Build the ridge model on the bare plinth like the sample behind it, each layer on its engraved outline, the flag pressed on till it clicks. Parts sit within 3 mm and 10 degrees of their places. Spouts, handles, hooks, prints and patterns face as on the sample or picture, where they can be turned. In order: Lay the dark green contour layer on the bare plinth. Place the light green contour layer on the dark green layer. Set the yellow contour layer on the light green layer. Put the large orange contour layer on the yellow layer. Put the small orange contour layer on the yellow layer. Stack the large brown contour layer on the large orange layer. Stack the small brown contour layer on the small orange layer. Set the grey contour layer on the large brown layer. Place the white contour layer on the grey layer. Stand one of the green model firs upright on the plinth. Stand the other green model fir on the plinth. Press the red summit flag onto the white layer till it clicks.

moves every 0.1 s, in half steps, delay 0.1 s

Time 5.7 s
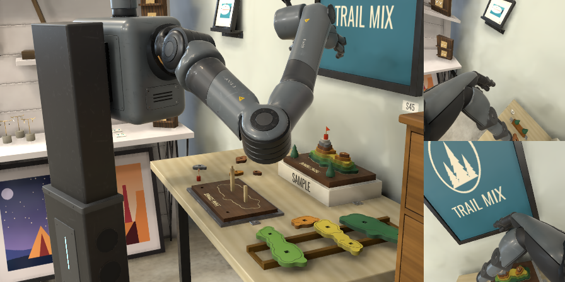C516 R569533588496547588600495507096t517487622i529606623m506607625r482607621e525564477 L464564710581554476482483403096t517513622i529394623m506393625r482393621e398598635

R500500498 B500500422
L502500502 B500500420
B500500420
B500500421
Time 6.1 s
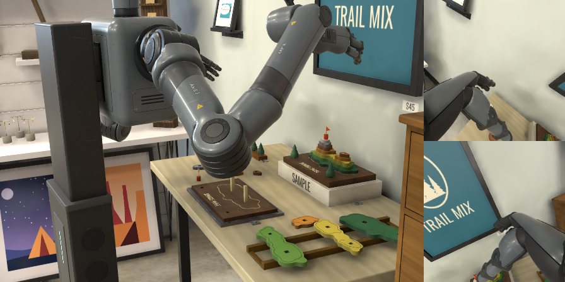C516 R573533556517547587599495484096t517487622i529606623m506607625r482607621e504565459 L498564700573554458461483410096t517513622i529394623m506393625r482393621e416598641

B500500424
B500500429
B500500436
B500500444
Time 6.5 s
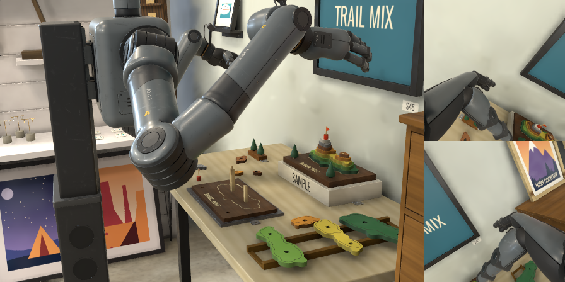C516 R569533526535547581593495463096t517487622i529606623m506607625r482607621e480565446 L528564682562554443442483421096t517513622i529394623m506393625r482393621e436598644

L498500502 B500500453
B500500463
R500500504 B500500473
L498500502 B500500485
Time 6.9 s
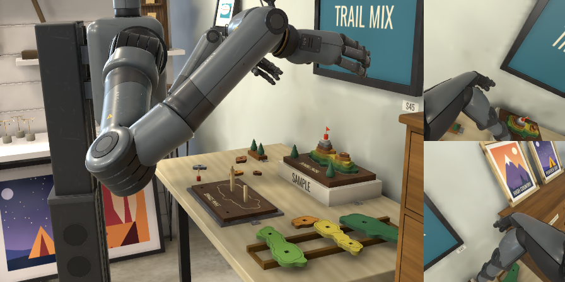C516 R564533508546547575587495451096t517487622i529606623m506607625r482607621e463565441 L544564669554554435432483429096t517513622i529394623m506393625r482393621e448598643

R500498504 L496500504
hold
R500500502
hold
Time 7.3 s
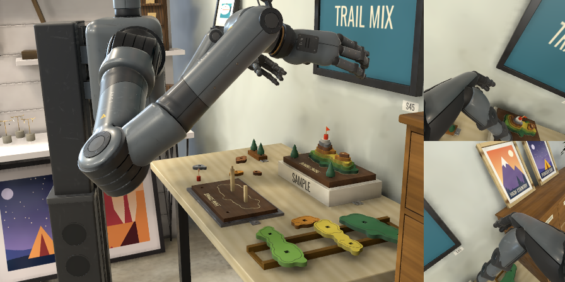C516 R563533507547547575586495449096t517487622i529606623m506607625r482607621e460564440 L545564668553554434430483430096t517513622i529394623m506393625r482393621e450598643

hold
hold
R500498500 L500498500
R500486500e500486500 L500486500e500486500
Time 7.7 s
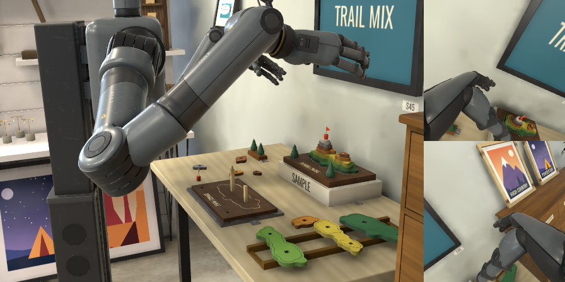C516 R563533507547547575586495449096t517487622i529606623m506607625r482607621e460564440 L545564668553554435430483430096t517513622i529394623m506393625r482393621e450598643

R500470500e500470500 L500470500e500470500
R498456500e502458500 L500456500e502458502
R498448500e506452498 L498448500e504456506
R500450500e506454498 L498450500e504456504
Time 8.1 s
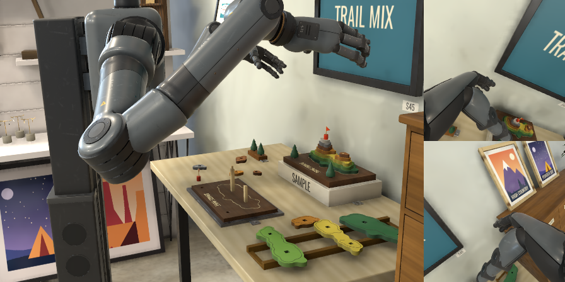C516 R563526507547547575586495449096t517487622i529606623m506607625r482607621e461559440 L545556668553554434430483430096t517513622i529394623m506393625r482393621e451592643

R502458500e502458500 L500458500e500458500
R500460500e500460500 L500460500e500458500
R500460500e498460500 L500462500e498460500
R500468500e494464502 L500470500e496462494
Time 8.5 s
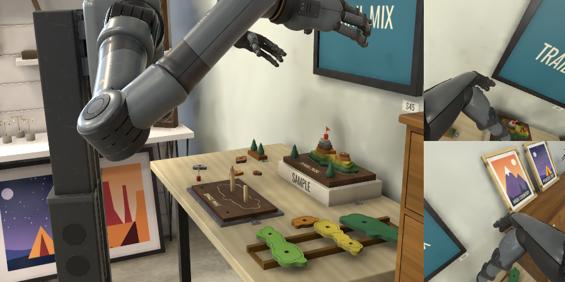C516 R563516507547547575586495449096t517487622i529606623m506607625r482607621e461549440 L545546668553554434430483430096t517513622i529394623m506393625r482393621e451583644

Re492478504 L500486500e494474492
hold
L500500500
hold
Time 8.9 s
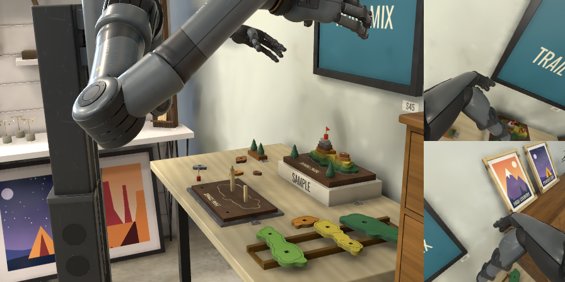C516 R563514507547547575586495449096t517487622i529606623m506607625r482607621e460544440 L545544668553554434430483430096t517513622i529394623m506393625r482393621e450577642

hold
R498498500
R498496502502500500500
R496494510510498502500
